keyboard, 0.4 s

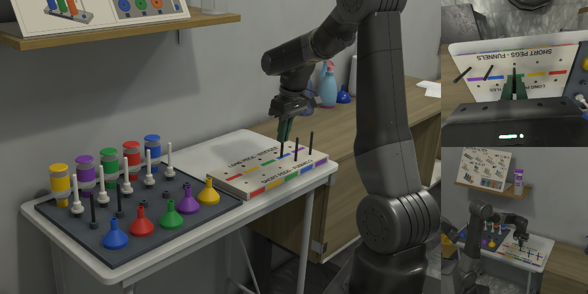R 187 520 1309, -9 99 10, -72 0 -70, 7. Base. Camera 641, 1 39 92, 100 -2 0

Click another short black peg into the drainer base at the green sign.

> a1 f22 x7
